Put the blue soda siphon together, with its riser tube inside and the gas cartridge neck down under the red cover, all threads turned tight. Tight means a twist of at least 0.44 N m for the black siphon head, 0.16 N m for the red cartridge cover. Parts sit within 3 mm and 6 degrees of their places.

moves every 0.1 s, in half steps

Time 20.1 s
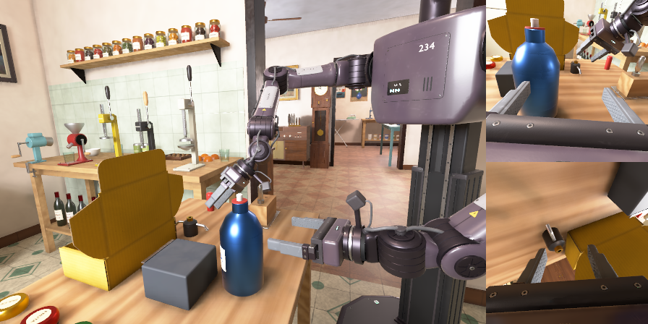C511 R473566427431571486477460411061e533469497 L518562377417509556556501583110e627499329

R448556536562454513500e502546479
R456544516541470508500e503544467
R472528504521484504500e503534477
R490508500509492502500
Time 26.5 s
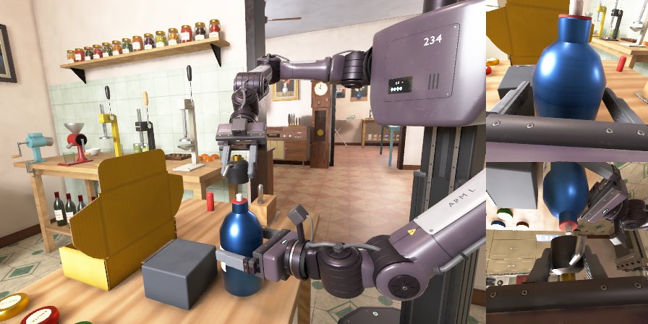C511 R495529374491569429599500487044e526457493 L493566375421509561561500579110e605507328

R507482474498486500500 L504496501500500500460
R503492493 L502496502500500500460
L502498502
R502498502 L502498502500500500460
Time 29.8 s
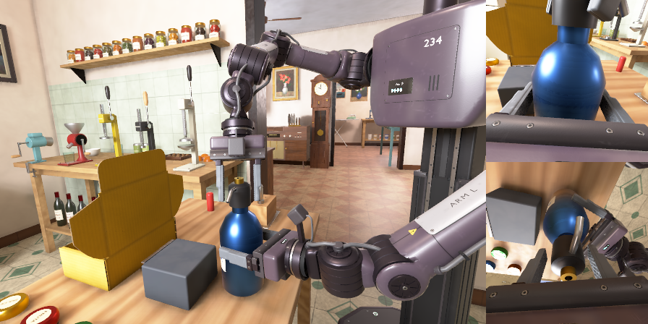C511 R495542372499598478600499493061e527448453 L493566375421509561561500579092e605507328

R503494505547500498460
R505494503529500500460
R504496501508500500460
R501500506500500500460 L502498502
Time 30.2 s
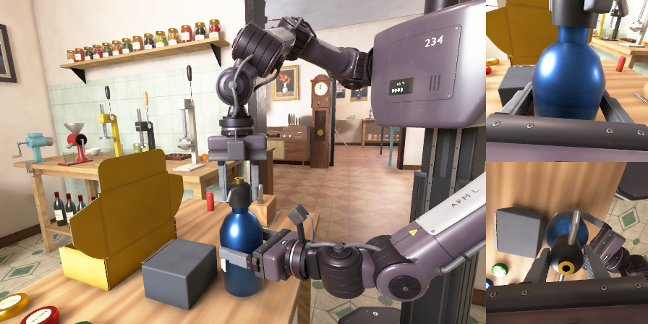C511 R496541372500600500600500493045e534448435 L493566375421509561562500579092e605507328

R501500506500500500460
R503500505500500500490
R503500505500500500490
R503500505500500500490
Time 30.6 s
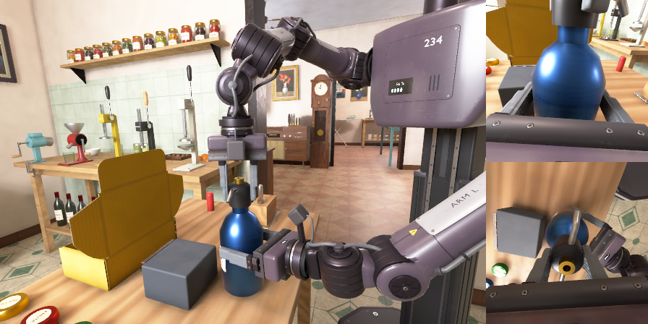C511 R496541372500600500600500493045e534448435 L493566375421509561561500579092e605507328

hold
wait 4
R501502506500504500500
R501502506500516500500
R501502506500530500500
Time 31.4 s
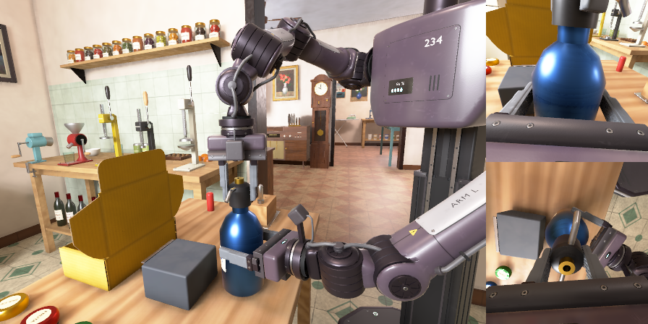C511 R496541372500600500599500485045e534449435 L493566375421509561561500579092e605507328

R501502506500546500500
R499502506500558500500
R499502506500570500500
R499502506500582500500
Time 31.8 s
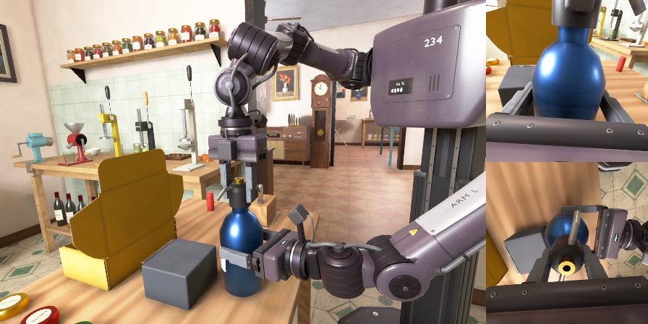C511 R496541372500600500585500448045e533452435 L493566375421509561561500579092e605507328

R500502508500594500500
R500502508500602500500e499518494
R500502508500606500500e503502493
R502502508500606500500e504502491
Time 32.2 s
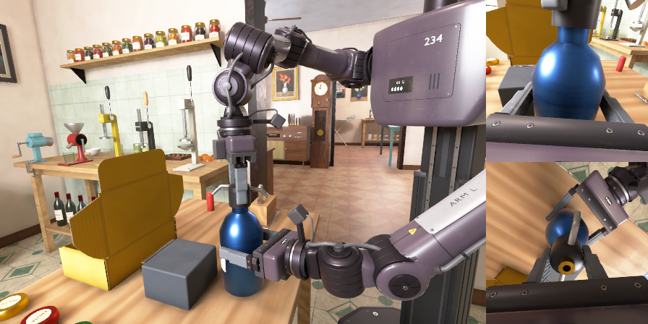C511 R495541373500600500526500403045e532454436 L493566375421509561561500579092e605507328

R502502508500606500500e501508496
R502502508500606500500e501508496
R502502508500606500500e501506496
R504502507500604500500e501504496
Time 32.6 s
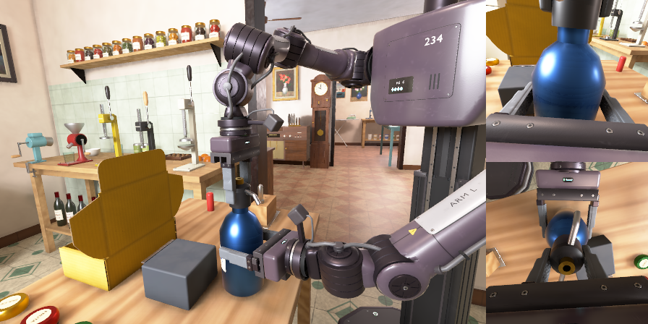C511 R495541373500600500439500421045e532454437 L493566375421509561561500579092e605507328

R504502507500606500500e501506496
R504502507500606500500e501508496
R504502507500606500500e503504493
R503502505500606500500e503504493
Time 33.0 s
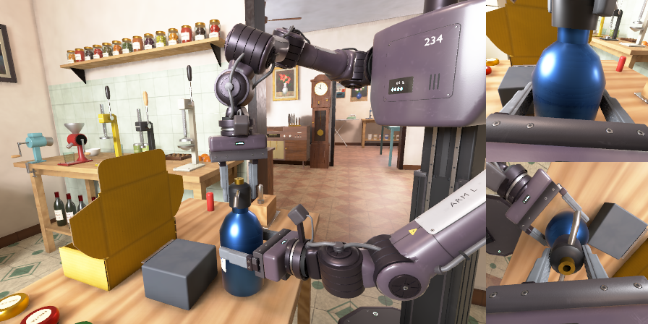C511 R496542374500600499401500490045e531453438 L493566375421509561561500579092e605507328

R503502505500606500500e503504493
R503502505500606500500e503504493
R503502505500604500500e504508489
R503502503500606500500e504504491
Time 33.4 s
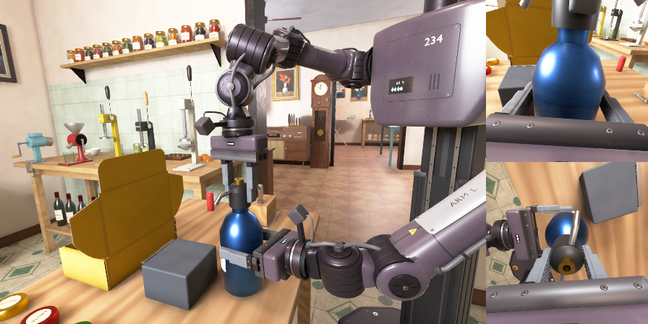C511 R496542374500600499424500565045e531453438 L493566375421509561561500579092e605507328

R503502503500606500500
R503502503500604500500e502520489
R503502503500594500500
R503502503500578500500
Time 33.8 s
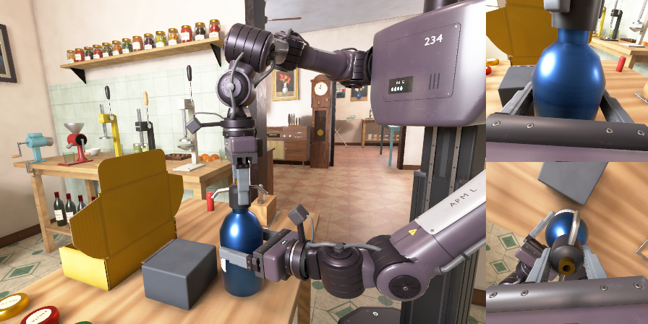C511 R496542373500600500488500599045e531456438 L493566375421509561561500579092e605507328

R501502506500546500500
R501502506500516500500
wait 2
R503502505500500500519
hold
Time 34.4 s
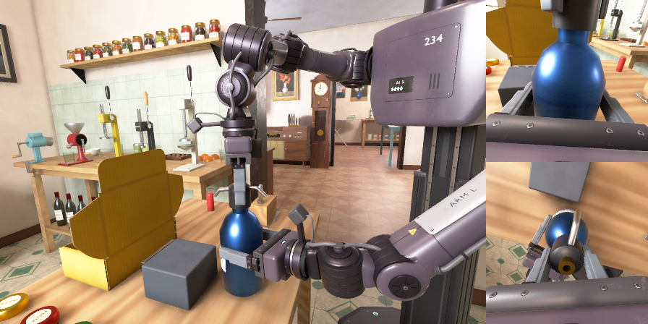C511 R496542373500600500502500600045e531457438 L493566375421509561561500579092e605507328

hold
hold
hold
hold
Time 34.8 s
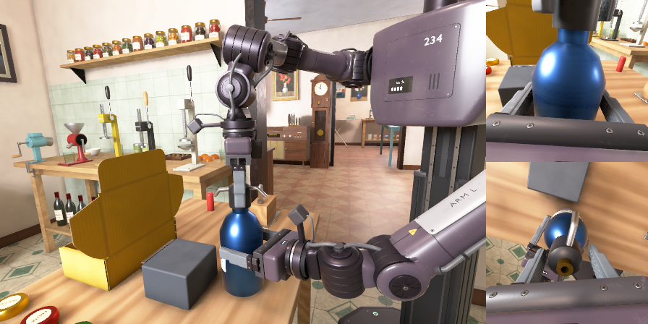C511 R496542373500600500503500600064e531457438 L493566375421509561561500579092e605507328

R503486503500482500500
R502464502500454500500e512466487
R502452502500430500500e516448488
R503452503500414500500
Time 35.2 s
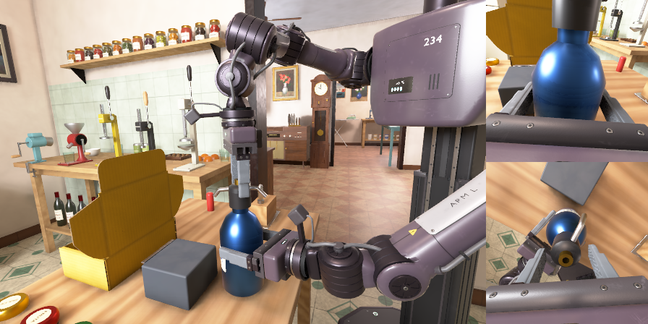C511 R496537373500600500479500598064e532450438 L493566375421509561561500579092e605507328

R503466503500404500500
R503486503500396500500
R502496502500390500500
R502498502500388500500
